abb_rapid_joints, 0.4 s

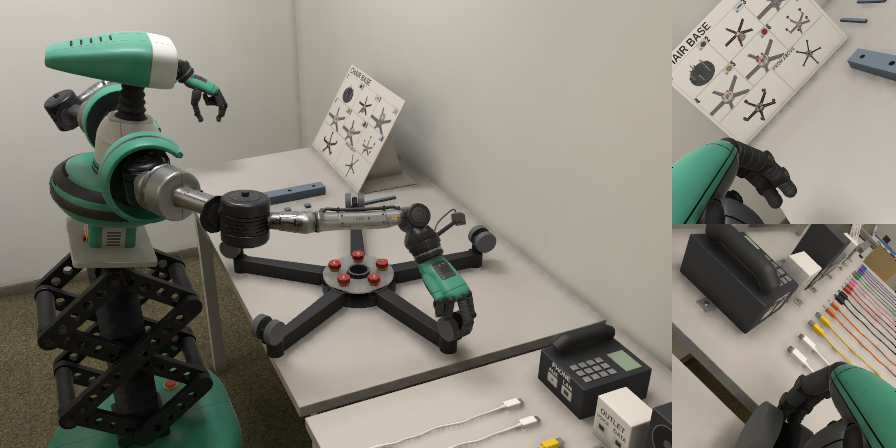R joints 104 67 -99 58 58 -72 78, 572 -656 76, 3 -1 -100, 19 -98 2, 36, tips 16 24 124, 23 72 125, 6 79 125, -10 43 56, -22 42 51. L joints 120 122 -86 124 100 -74 -12, 351 465 182, 1 0 -100, -97 25 -1, 38, tips 15 -20 124, 24 -74 126, 6 -73 126, -10 -40 66, -22 -39 60. Torso joints 169. Base. Camera -82 -1743 954, 31 83 -46, 93 -37 -3
T_ROB_R: MoveAbsJ [104.4,66.7,-99.0,58.2,57.7,-72.0,78.5], vmax, fine, tool0;
T_ROB_R: g_MoveTo 36.5;
T_ROB_R: Set_thumb [15.7,23.8,124.1];
T_ROB_R: Set_index [22.6,72.0,124.7];
T_ROB_R: Set_middle [6.1,78.6,125.0];
T_ROB_R: Set_ring [-10.0,42.8,55.8];
T_ROB_R: Set_little [-21.8,41.6,50.9];
T_ROB_L: MoveAbsJ [120.3,122.3,-86.3,124.3,100.0,-74.1,-12.2], vmax, fine, tool0;
T_ROB_L: g_MoveTo 38.3;
T_ROB_L: Set_thumb [15.3,-20.1,124.4];
T_ROB_L: Set_index [23.9,-73.7,125.8];
T_ROB_L: Set_middle [5.8,-73.1,125.7];
T_ROB_L: Set_ring [-10.0,-39.9,65.7];
T_ROB_L: Set_little [-21.5,-38.8,60.0];
Set_torso [168.9];
Set_base [0.0,0.0,0.0];

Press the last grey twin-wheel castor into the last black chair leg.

T_ROB_R: MoveAbsJ [105.0,67.0,-98.5,58.6,57.9,-73.5,77.5], vmax, fine, tool0;
T_ROB_R: g_MoveTo 21.6;
T_ROB_R: Set_thumb [20.3,66.7,104.3];
T_ROB_R: Set_index [21.2,50.8,118.7];
T_ROB_R: Set_middle [5.1,53.1,117.0];
T_ROB_R: Set_ring [-10.6,42.5,56.0];
T_ROB_R: Set_little [-21.4,41.6,51.0];
T_ROB_L: MoveAbsJ [120.4,122.3,-86.1,124.3,100.1,-74.3,-12.1], vmax, fine, tool0;
T_ROB_L: g_MoveTo 38.1;
T_ROB_L: Set_thumb [15.9,-19.5,124.4];
T_ROB_L: Set_index [23.9,-73.3,125.8];
T_ROB_L: Set_ring [-10.1,-40.0,65.7];
T_ROB_L: Set_little [-21.2,-38.7,60.0];
Set_base [-0.1,0.0,0.0];
